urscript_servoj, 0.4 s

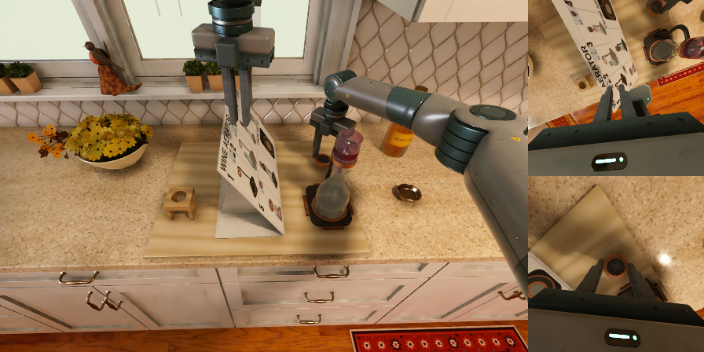R joints 84 17 -94 54 -91 82 -103, 780 -162 59, 0 0 -100, -64 -77 0, 57. L joints 122 23 -107 97 -62 84 -122, 581 80 338, 0 0 -100, -18 -98 0, 16. Torso joints 815. Base. Camera 139 5 626, 69 4 -72, 6 -100 0
servoj([1.4676, 0.2994, -1.6423, 0.9348, -1.5946, 1.4275, -1.8041]) # right
rq_move(142) # right
servoj([2.1230, 0.4088, -1.8644, 1.6967, -1.0791, 1.4634, -2.1324]) # left
rq_move(224) # left
set_torso([0.815])
set_base([0.000, 0.000, 0.0000])

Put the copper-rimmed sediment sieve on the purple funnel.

servoj([1.5985, 0.4349, -1.6230, 1.2181, -1.5775, 1.5400, -1.6615]) # right
rq_move(162) # right
servoj([2.1162, 0.4100, -1.8688, 1.7049, -1.0871, 1.4536, -2.1275]) # left
set_torso([0.821])
set_base([0.000, 0.000, -0.0002])
